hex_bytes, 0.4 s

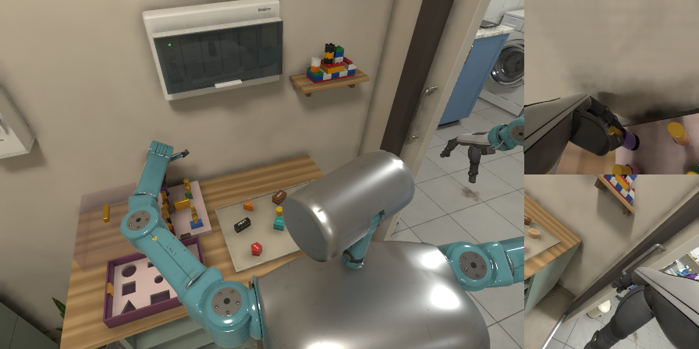R 556 571 662, 0 100 0, -19 0 98, 96, tips 15 -12 123, 21 106 124, 4 106 125. L -404 742 805, 0 100 -1, 77 -1 -64, 7, tips 15 -35 124, 25 -57 126, 6 -56 124. Base. Camera 826, -2 66 75, 100 3 0

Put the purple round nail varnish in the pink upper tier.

8008008008008008000008008008008008008008008008007F8800814800800800FFF80C827816800800800800800800800800800
